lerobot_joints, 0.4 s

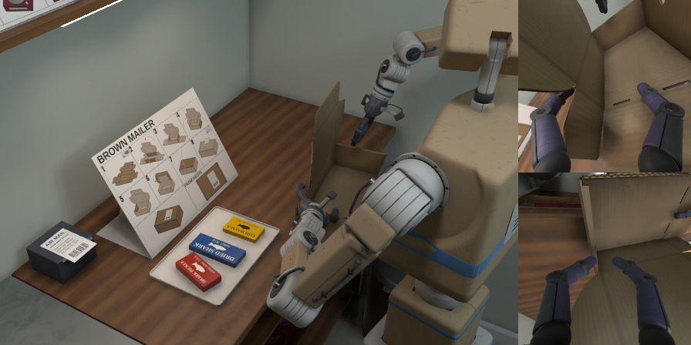R joints 102 52 -113 103 -52 6 40, 441 -269 116, 21 33 -92, -25 93 28, 23, tips 0 -20 146, 0 20 149. L joints 26 26 -66 95 -7 -8 92, 403 -34 49, 47 -84 -29, -82 -28 -50, 97, tips 0 58 146, 0 -55 146. Torso joints 555. Base. Camera -327 1030 1058, 54 -61 -58, -75 -67 0
{"right_j1.pos": 101.9, "right_j2.pos": 51.8, "right_j3.pos": -112.5, "right_j4.pos": 103.1, "right_j5.pos": -52.1, "right_j6.pos": 6.4, "right_j7.pos": 39.9, "right_grip.pos": 18, "right_thumb_x.pos": 0.0, "right_thumb_y.pos": -20.0, "right_thumb_z.pos": 146.0, "right_index_x.pos": 0.0, "right_index_y.pos": 19.5, "right_index_z.pos": 148.8, "left_j1.pos": 25.6, "left_j2.pos": 26.1, "left_j3.pos": -65.7, "left_j4.pos": 95.4, "left_j5.pos": -6.8, "left_j6.pos": -7.8, "left_j7.pos": 92.0, "left_grip.pos": 77, "left_thumb_x.pos": 0.0, "left_thumb_y.pos": 58.5, "left_thumb_z.pos": 146.0, "left_index_x.pos": 0.0, "left_index_y.pos": -55.3, "left_index_z.pos": 146.4, "t1.pos": 555.2, "forward.pos": 0.0, "left.pos": 0.0, "turn_left.pos": 0.0}

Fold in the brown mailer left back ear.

{"right_j1.pos": 98.1, "right_j2.pos": 49.4, "right_j3.pos": -109.2, "right_j4.pos": 107.2, "right_j5.pos": -49.6, "right_j6.pos": 0.8, "right_j7.pos": 54.9, "right_grip.pos": 19, "right_thumb_x.pos": 0.0, "right_thumb_y.pos": -19.7, "right_thumb_z.pos": 145.9, "right_index_x.pos": 0.0, "right_index_y.pos": 20.3, "right_index_z.pos": 147.0, "left_j1.pos": 22.4, "left_j2.pos": 27.8, "left_j3.pos": -63.5, "left_j4.pos": 100.7, "left_j5.pos": -6.8, "left_j6.pos": -14.1, "left_j7.pos": 104.1, "left_grip.pos": 71, "left_thumb_x.pos": 0.0, "left_thumb_y.pos": 53.5, "left_thumb_z.pos": 146.0, "left_index_x.pos": 0.0, "left_index_y.pos": -53.2, "left_index_z.pos": 146.5, "t1.pos": 556.6, "forward.pos": 0.0, "left.pos": -0.1, "turn_left.pos": 0.0}
